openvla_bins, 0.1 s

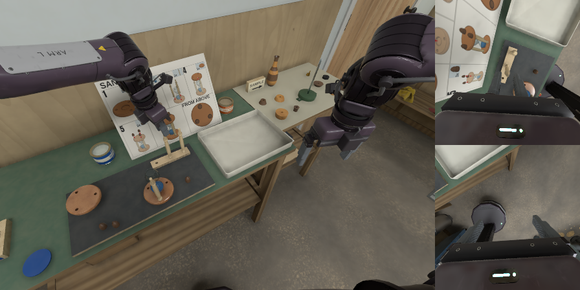R 266 31 505, 0 66 75, 99 -11 10, 110. L -181 -51 659, 12 55 82, 70 54 -47, 26. Base. Camera 635, 0 -66 -75

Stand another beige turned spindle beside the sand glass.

128 128 128 128 128 128 255 128 132 132 128 128 128 60 128 128 128
